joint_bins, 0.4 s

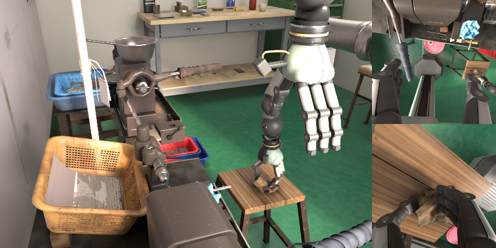R joints 8 95 -71 104 -28 -5 -32, 200 -550 578, -3 4 -100, -61 79 5, 43, tips 0 -48 145, 23 13 146, 0 14 146, -23 13 146. L joints 150 -6 -128 89 -43 60 -80, 481 -64 1080, 0 0 -100, 0 -100 0, 126, tips 0 76 145, 23 -74 147, 0 -74 147, -23 -74 147. Torso joints 624. Camera 832 394 1342, -27 -86 -43, -95 31 -2

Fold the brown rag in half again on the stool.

130 147 131 146 125 131 134 87 128 128 128 128 128 128 128 128 128 128 128 128 128 128 128 128 128 128 128 255 128 128 128 128 128 128 128 128 128 128 128 128 128
